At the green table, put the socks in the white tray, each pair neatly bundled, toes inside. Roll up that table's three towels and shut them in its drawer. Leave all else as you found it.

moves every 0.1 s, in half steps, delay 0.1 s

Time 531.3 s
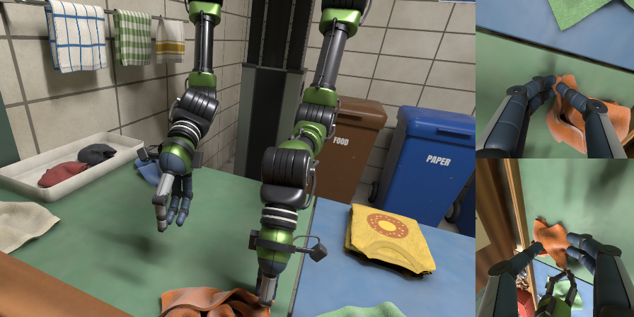C525 R472581352495590456521544587036t500473646i512526647m488526646e473556477 L519604335499600497479496402000t500511646i512494647m488494648e558554434

R468498530504502482500 L487406518492502502500
R470500529505502479500 L483402520492502502500
R470500529503502480500 L481402524492502502500
R471500531503502480500 L479402524490502503500
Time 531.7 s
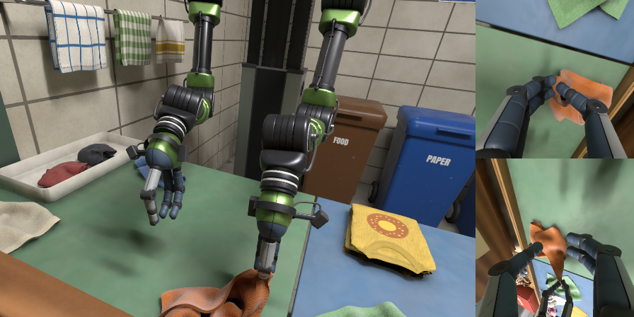C525 R467581357504591458527539588036t500473646i512526647m488526646e471557480 L517588338498600492478491403000t500511646i512494647m488494648e557554436

R473500530503502480500 L475404526490502503500
R474500532503502480500 L474404527489500501500
R477500530503502480500 L472404528489500501500
R477500530503502480500 L472404528490500503500
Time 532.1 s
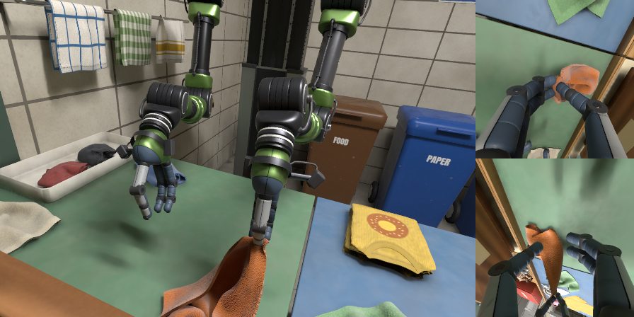C525 R463582361514591460532534588036t500473646i512526647m488526646e468558483 L513573342497599486477485404000t500511646i512494647m488494648e556554437

R480500526501502479500 L474404529490502503500
R481500528501502479500 L474404529490502503500
R483502529501502479500 L477404530488502502500
R485500528501502479500 L477404530488500502500
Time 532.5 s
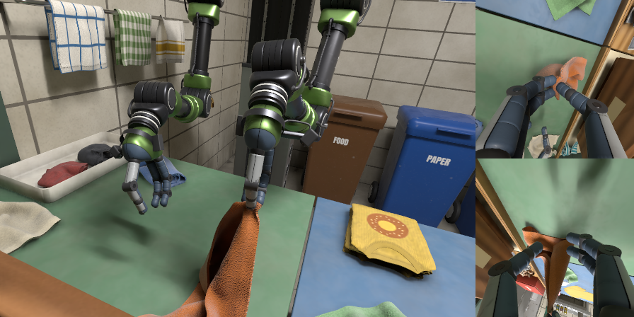C525 R460582366524589460537530588036t500473646i512526647m488526646e467559486 L509558346495598480477479405000t500511646i512494647m488494648e553554436

R485500528501502479500 L480404531486500503500
R487500527498502479500 L480404531487502505500
R487502527498502479500 L480404531487502505500
R489500526498502479500 L482406530487502505500
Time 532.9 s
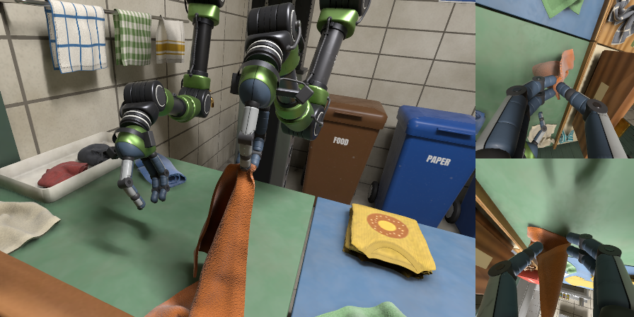C525 R458582370534585460541525588036t500473646i512526647m488526646e466560490 L505542350493596472477471407000t500511646i512494647m488494648e549552435

R490500523497502481500 L483412529488502502500
R493500522498502483500 L487422527488500502500
R496500518498502488500 L488436524490500503500
R498500514499502489500 L492452520492500502500
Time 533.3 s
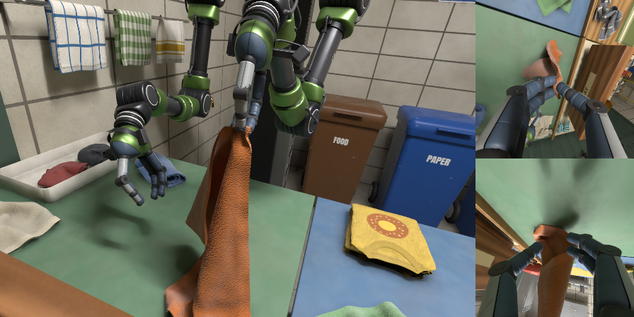C525 R457582373542581458544522587036t500473646i512526647m488526646e465560493 L502529354491594466477465409000t500511646i512494647m488495648e545550433

R498500510 L495466512
R501500506500500496500 L497478508
hold
hold
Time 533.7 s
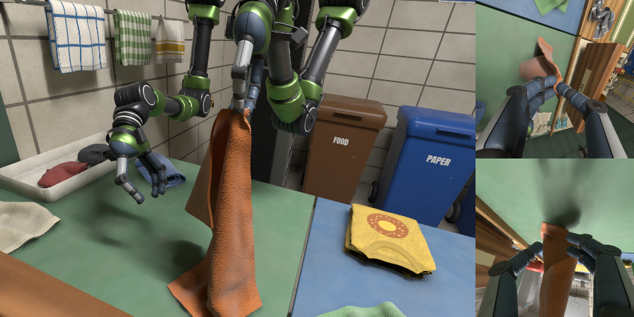C525 R457582374544579458545521587036t500473646i512526647m488526646e465561494 L501525356491593464477463410000t500511646i512494647m488495648e543549432

hold
hold
hold
R501498502
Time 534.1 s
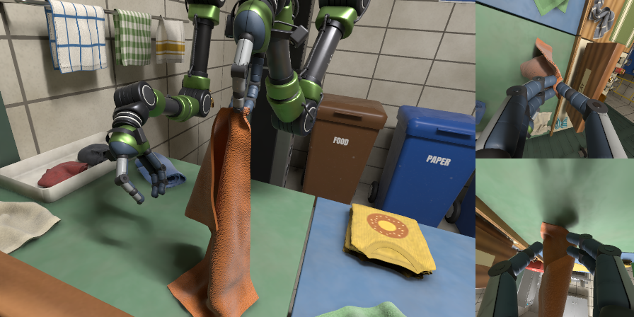C525 R457582374544579458545521587036t500473646i512526647m488526646e465561494 L501525356491593464477463410000t500511646i512494647m488495648e543549432

hold
hold
hold
hold
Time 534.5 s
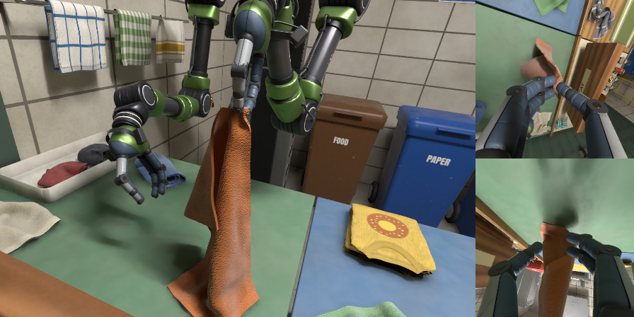C525 R457582374544579458545521587036t500473646i512526647m488526646e465561494 L501525356491593464477463410000t500511646i512494647m488495648e543549432

hold
hold
hold
hold
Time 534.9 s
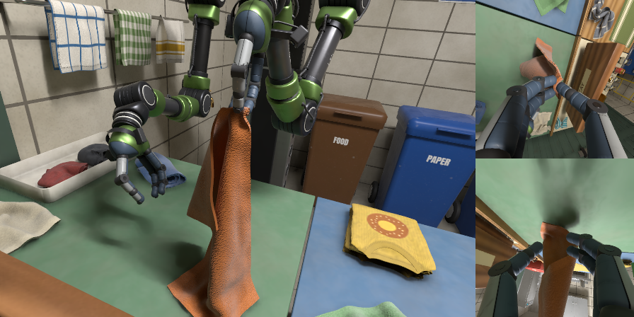C525 R457582374544579458545521587036t500473646i512526647m488526646e465561494 L501525356491593464477463410000t500511646i512494647m488495648e543549432

hold
hold
hold
hold
L503500505
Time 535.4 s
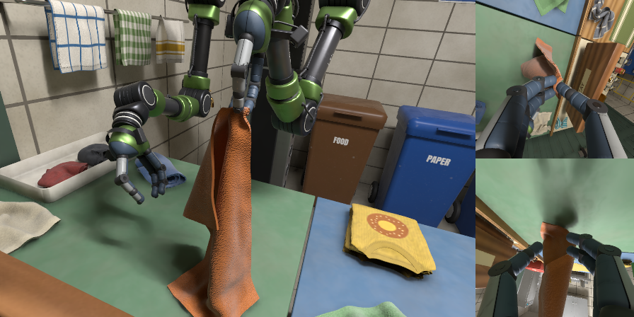C525 R457582374544579458545521587036t500473646i512526647m488526646e465561494 L501525356491593464477463410000t500511646i512494647m488495648e543549432

L505502509
R502496504501500502500 L507506521500502500500
R502496504502502504500 L508510534500504500500
R505494504505502506500 L513518552501506502500
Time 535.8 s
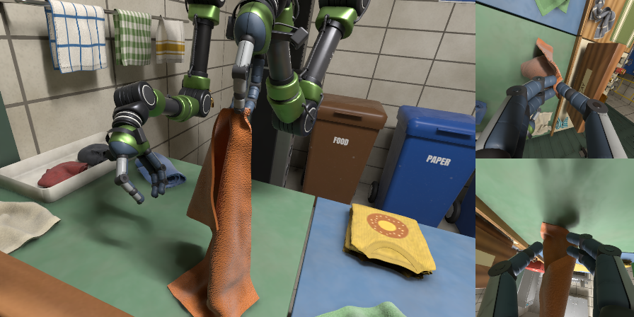C525 R457582374543580458545521587036t500473646i512526647m488526646e465561494 L502526358491593464476463410000t500511646i512494647m488495648e544550434

R505492504506502508500 L517526568503508501500
R505490504507502510500 L523536583504510500500
R505488504508502512500 L524544594504512498500
R505490504511502512500 L524550598505514497500
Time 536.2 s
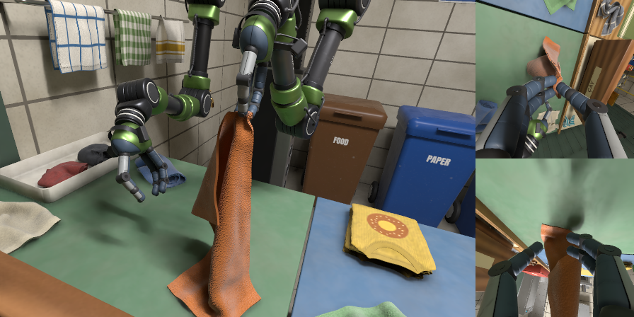C525 R457581375539583461545520587036t500473646i512526647m488526646e466560493 L505531370489593466471464411000t500511646i512494647m488495648e550555443

R505488504511502512500 L522556599505516497500
R507490505511502512500 L523562596505516497500
R505490506509502513500 L522568595508516498500
R505490506509502513500 L520572591508516498500
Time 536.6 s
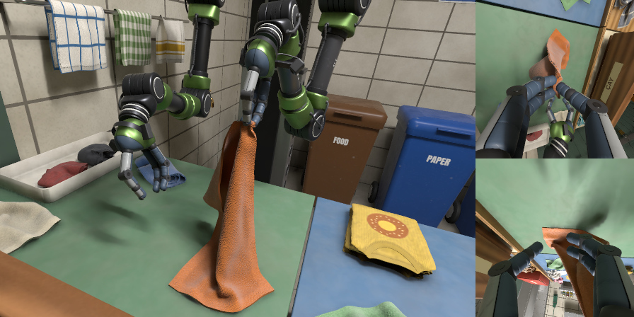C525 R458580375533588466545518587036t500473646i512526647m488526646e466560490 L508541385487594469463467413000t500511646i512494647m488495648e560561457

R505490506509502513500 L517576590510518497500
R505490504511502512500 L516580588509518495500
R505488504511502512500 L517584586509518495500
R506488503511500512500 L516586584509518495500
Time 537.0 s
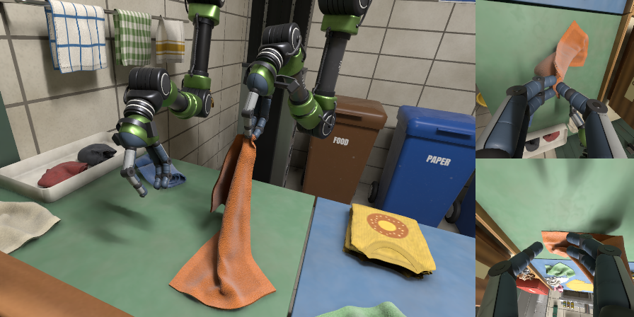C525 R458578376526592470545516588036t500473646i512526647m488526646e466559488 L511554399487596475454472416000t500510646i512494647m488495648e575562472

R507490505509500513500 L515586582507516496500
R505490506509500513500 L514588580507516496500
R505490506509502513500 L514588579507514496500
R505488504511502512500 L515590578507514496500
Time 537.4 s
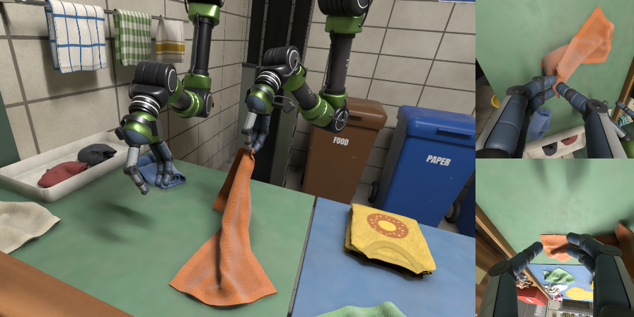C525 R459577377519595475544514589036t500473646i512526647m488526646e467559486 L513568412487597480446476419000t500510646i512494647m488495648e590560483

R505490504511502512500 L514590576505514497500
R505490504512500514500 L515592573505514497500
R505490504510500515500 L513592570505514497500
R505490504509500513500 L512586563505512497500
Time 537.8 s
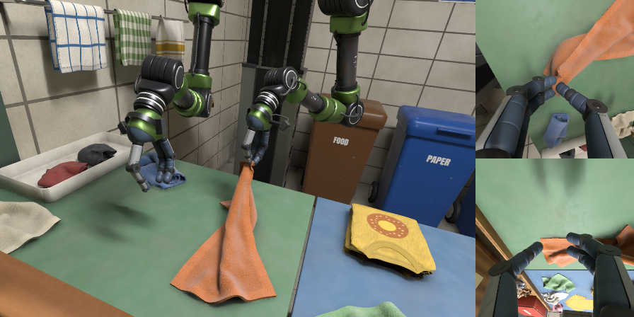C525 R459576378511598481544512589036t500473646i512526647m488526646e468558483 L515583424488598484440480423000t500510646i512494647m488495648e604555489

R505492504507500510500 L511578557504510498500
R503494505506502508500 L509564547502508499500
R503496505505500506500 L508550537502508499500
L504534525
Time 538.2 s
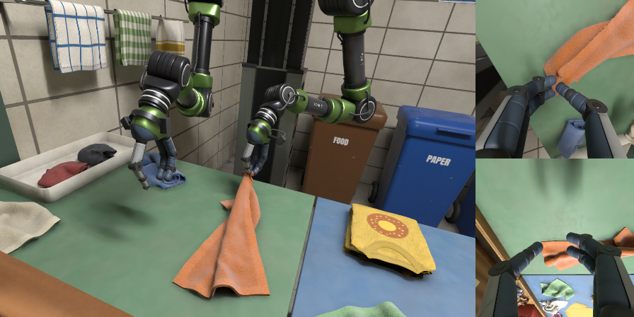C525 R460575378506599485543511589036t500473646i512526647m488526646e469557481 L517595432488598486436482426000t500510646i512494647m488495648e613552489

R501498502502500504500 L503520514
L500510509
hold
R501498502
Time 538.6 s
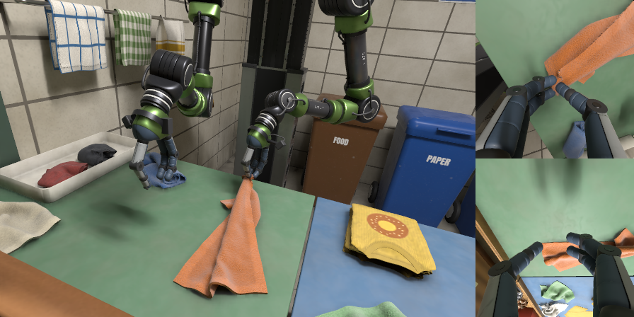C525 R460575378505599486543511590036t500473646i512526647m488526646e469557480 L517598434488598487435482426000t500510646i512494647m488495648e614551488

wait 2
R501500502t500492500i500508500m500508501 L502496499501498497500t500491496i500506497m500507496
R504502498t500491500i500509500m500510501 L502490495503496496500t500505499i500492500m500493499
R508506494502500499500m500509500 L505480484504492495500t500521500i500476500m500477499
R514510488503500501500 L510468468504486495500t500526500i500472500m500472499
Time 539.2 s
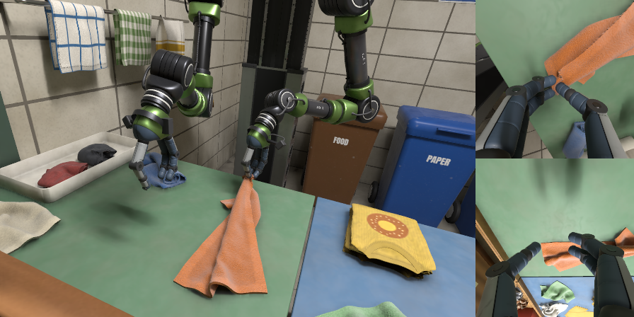C525 R460575378505599486543511590049t500466646i512533647m488533647e469557480 L518597433489599488435484425003t500512645i512491646m488492647e613552489

R521518480505500502500 L522454446504480495500t500522500i500477500m500476499
R527524475505500502500t500499500 L530444428504474495500t500511500m500487500
R532528470505500502500 L535450415505472497500
R534528469505500502500 L535462406505472497500m500498500
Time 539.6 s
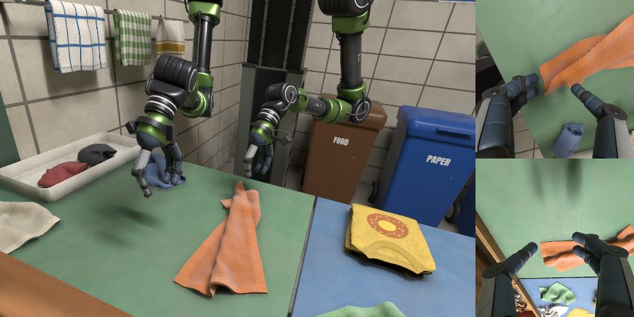C525 R464578374504599489543508590054t500464646i512535647m488536647e470556476 L521590424493599490444487418053t500536645i512465647m488466647e603555492

R534530469505500502500 L532478400506472495500
R534530469506500503500 L528488398506474495500
R531532468 L525494395504474495500
R533532467505500502500 L521498392505474497500
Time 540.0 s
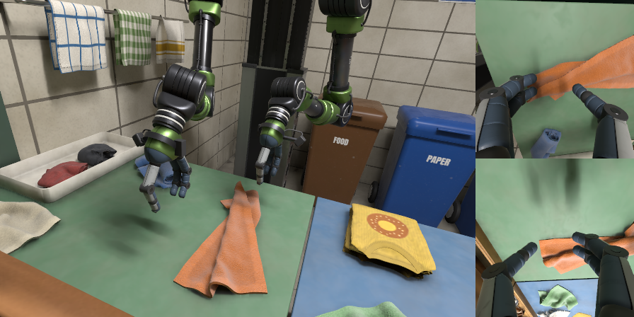C525 R469583369503600492543506590055t500464646i512535647m488536647e473553471 L526586408496600493457492410055t500537646i512464647m488465646e588559489

R531532468505502502500 L518498392505474497500
R534532469505500502500 L515498389505476497500
R532532470505500502500 L513498385505476497500
R532532470505500502500 L509498383504478498500
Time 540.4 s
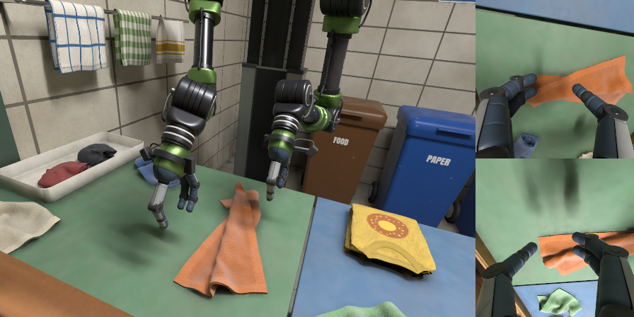C525 R474589364502600496543503590055t500464646i512535647m488536647e475550466 L529586390498600496470496405055t500537646i512464647m488465646e577562476

R531532468505500502500 L506498382504478498500
R530530471 L503496384504480498500
R526528476504500503500 L500496396504484498500
R521522480 L498496413502486499500
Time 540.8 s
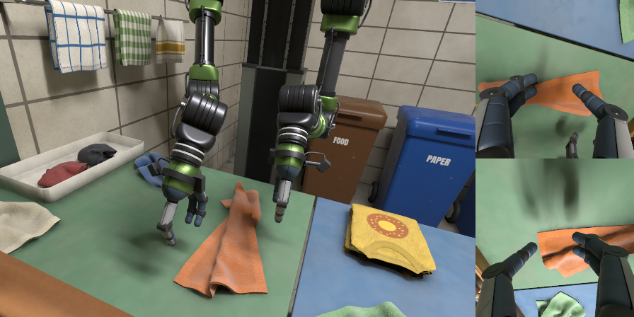C525 R479594358501600499543501590055t500464646i512535647m488536647e477547460 L530586371499600499481499402055t500537646i512464647m488465646e568562460

R514516488 L498498440
R510508493500500500500 L499498462500494500500
R504504498
hold
